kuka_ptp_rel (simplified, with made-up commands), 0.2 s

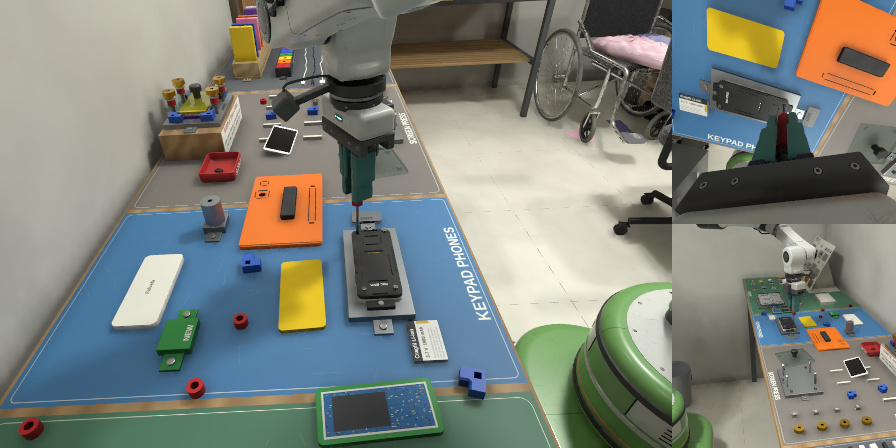R joints -59 84 116 122 -70 -72 83, 637 0 907, 0 0 -100, 48 -87 0, 15. Torso joints 502. Base. Camera 660 476 1208, 1 -79 -61, -100 1 -4

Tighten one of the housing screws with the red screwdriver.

PTP_REL {A1 0.27, A2 0.54, A3 0.28, A4 0.01, A5 -0.38, A6 0.51, A7 20.13}
GRIP(0.0)
